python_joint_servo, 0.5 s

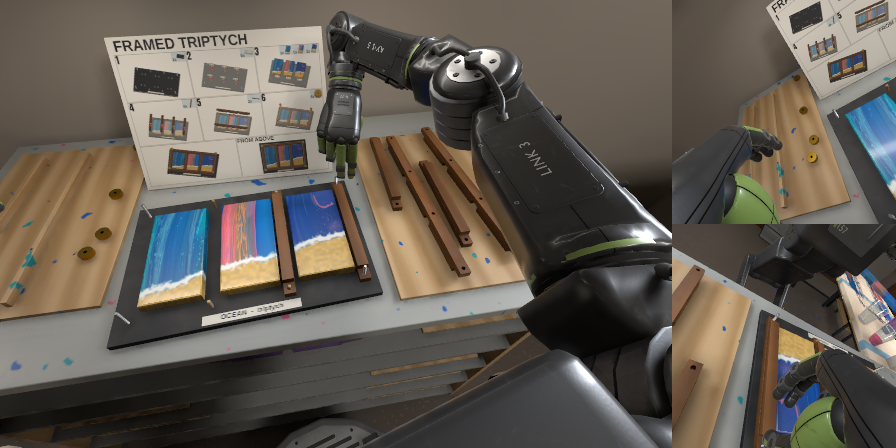R joints 96 19 -114 30 -43 113 43, 539 -240 94, -1 0 -100, -86 51 1, 30, tips 15 24 124, 24 69 126, 6 70 126, -10 40 66, -21 39 60. L joints 84 66 -57 124 72 -92 52, 442 266 213, 1 0 -100, -100 1 -1, 96, tips 15 15 122, 21 -108 123, 4 -109 124, -12 -110 120, -28 -107 100. Torso joints 382. Base. Head -23 50. Camera 95 -28 496, 59 -25 -77, -38 -92 0
right.servo_j([1.674, 0.338, -1.993, 0.531, -0.757, 1.967, 0.745])
right.gripper.move(0.030)
right.move_thumb(0.015, 0.024, 0.124)
right.move_index(0.024, 0.069, 0.126)
right.move_middle(0.006, 0.070, 0.126)
right.move_ring(-0.010, 0.040, 0.066)
right.move_little(-0.021, 0.039, 0.060)
left.servo_j([1.464, 1.159, -0.997, 2.172, 1.259, -1.603, 0.912])
left.gripper.move(0.096)
left.move_thumb(0.015, 0.015, 0.122)
left.move_index(0.021, -0.108, 0.123)
left.move_middle(0.004, -0.109, 0.124)
left.move_ring(-0.012, -0.110, 0.120)
left.move_little(-0.028, -0.107, 0.100)
torso.move(0.382)
base.move(0.000, 0.000, 0.000)
head.move(-0.394, 0.872)

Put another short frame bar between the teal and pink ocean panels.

right.servo_j([1.693, 0.550, -2.012, 0.590, -0.597, 1.694, 1.200])
right.move_thumb(0.015, 0.024, 0.125)
left.servo_j([1.459, 1.161, -0.999, 2.175, 1.255, -1.598, 0.914])
left.move_thumb(0.016, 0.014, 0.122)
left.move_little(-0.029, -0.109, 0.099)
torso.move(0.384)
head.move(-0.393, 0.872)
